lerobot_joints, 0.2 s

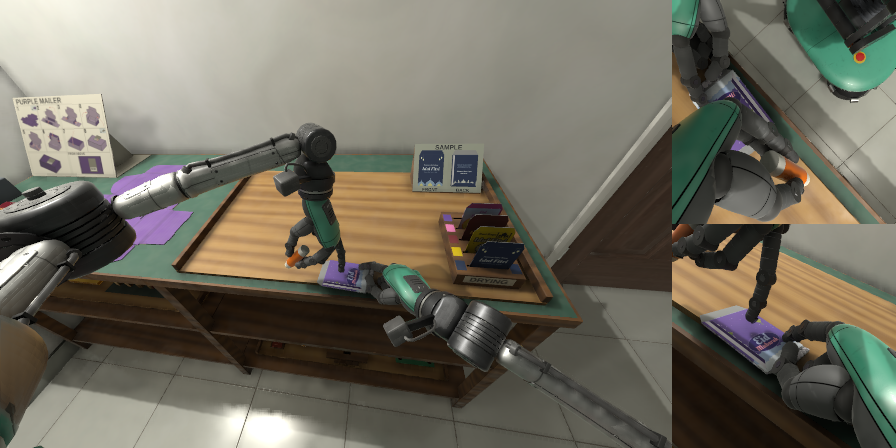R joints 46 37 -64 119 19 -44 56, 461 65 752, 9 47 -88, 86 41 31, 0, tips 33 78 95, 29 112 121, 5 40 64, -10 37 59, -22 38 55. L joints 91 47 -77 100 92 -105 -35, 453 219 843, -21 63 -75, 13 78 61, 12, tips 16 -32 124, 21 -59 127, 4 -58 126, -25 -137 105, -20 -37 55. Torso joints 159. Base. Head 18 29. Camera 189 28 1205, 69 27 -67, 30 -95 -7
{"right_j1.pos": 45.6, "right_j2.pos": 37.3, "right_j3.pos": -63.7, "right_j4.pos": 119.4, "right_j5.pos": 18.7, "right_j6.pos": -43.7, "right_j7.pos": 56.4, "right_grip.pos": 0, "right_thumb_x.pos": 32.9, "right_thumb_y.pos": 78.0, "right_thumb_z.pos": 94.6, "right_index_x.pos": 29.1, "right_index_y.pos": 112.1, "right_index_z.pos": 120.7, "right_middle_x.pos": 5.2, "right_middle_y.pos": 40.2, "right_middle_z.pos": 64.2, "right_ring_x.pos": -9.9, "right_ring_y.pos": 37.3, "right_ring_z.pos": 59.0, "right_little_x.pos": -22.2, "right_little_y.pos": 37.7, "right_little_z.pos": 54.9, "left_j1.pos": 90.7, "left_j2.pos": 47.1, "left_j3.pos": -76.6, "left_j4.pos": 99.6, "left_j5.pos": 92.1, "left_j6.pos": -105.3, "left_j7.pos": -35.5, "left_grip.pos": 12, "left_thumb_x.pos": 15.8, "left_thumb_y.pos": -31.6, "left_thumb_z.pos": 123.9, "left_index_x.pos": 21.1, "left_index_y.pos": -59.2, "left_index_z.pos": 127.0, "left_middle_x.pos": 4.0, "left_middle_y.pos": -57.6, "left_middle_z.pos": 125.7, "left_ring_x.pos": -25.3, "left_ring_y.pos": -136.8, "left_ring_z.pos": 104.7, "left_little_x.pos": -20.4, "left_little_y.pos": -37.3, "left_little_z.pos": 54.7, "t1.pos": 159.3, "forward.pos": 0.0, "left.pos": 0.0, "turn_left.pos": 0.0, "pan.pos": 18.1, "tilt.pos": 29.3}

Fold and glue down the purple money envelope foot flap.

{"right_j1.pos": 48.5, "right_j2.pos": 41.2, "right_j3.pos": -66.1, "right_j4.pos": 119.8, "right_j5.pos": 27.0, "right_j6.pos": -38.9, "right_j7.pos": 50.6, "right_grip.pos": 0, "right_thumb_x.pos": 32.9, "right_thumb_y.pos": 78.5, "right_thumb_z.pos": 94.6, "right_index_x.pos": 28.6, "right_index_y.pos": 109.1, "right_index_z.pos": 121.5, "right_middle_x.pos": 5.2, "right_middle_y.pos": 39.6, "right_middle_z.pos": 64.8, "right_ring_x.pos": -9.9, "right_ring_y.pos": 38.3, "right_ring_z.pos": 58.0, "right_little_x.pos": -21.7, "right_little_y.pos": 38.1, "right_little_z.pos": 55.2, "left_j1.pos": 90.7, "left_j2.pos": 47.0, "left_j3.pos": -76.5, "left_j4.pos": 100.9, "left_j5.pos": 92.5, "left_j6.pos": -105.6, "left_j7.pos": -34.1, "left_grip.pos": 0, "left_thumb_x.pos": 16.5, "left_thumb_y.pos": -42.9, "left_thumb_z.pos": 120.7, "left_index_x.pos": 20.6, "left_index_y.pos": -50.7, "left_index_z.pos": 123.9, "left_middle_x.pos": 4.1, "left_middle_y.pos": -52.9, "left_middle_z.pos": 123.3, "left_ring_x.pos": -24.9, "left_ring_y.pos": -137.3, "left_ring_z.pos": 104.3, "left_little_x.pos": -20.2, "left_little_y.pos": -36.7, "left_little_z.pos": 55.3, "t1.pos": 159.2, "forward.pos": 0.0, "left.pos": 0.0, "turn_left.pos": 0.0, "pan.pos": 18.0, "tilt.pos": 29.3}
